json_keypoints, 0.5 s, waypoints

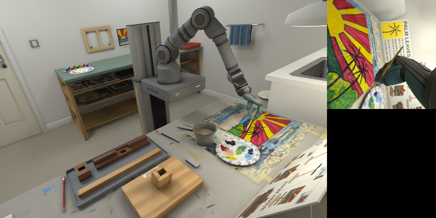R 513 126 84, 17 -44 -88, 93 36 0, 0, tips 13 35 105, 17 45 105, 3 46 106. Base. Camera 895 -626 551, -74 50 -45, 59 80 -10
{"arm": {"points": [493.2, 178.6, 189.7, 503.8, 122.4, 83.8, 522.5, 129.7, 83.7], "thumb": [13.3, 35.0, 104.7], "index": [17.2, 44.5, 104.6], "middle": [3.3, 46.1, 105.8]}, "base": [0.0, 0.0, 0.000]}

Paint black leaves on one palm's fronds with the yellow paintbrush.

{"arm": {"points": [487.3, 292.3, 179.8, 507.2, 239.1, 73.6, 524.4, 249.4, 73.6], "thumb": [11.8, 40.4, 102.8], "index": [17.0, 42.2, 103.8], "middle": [4.0, 41.5, 103.2]}, "base": [0.1, -0.2, -0.001]}
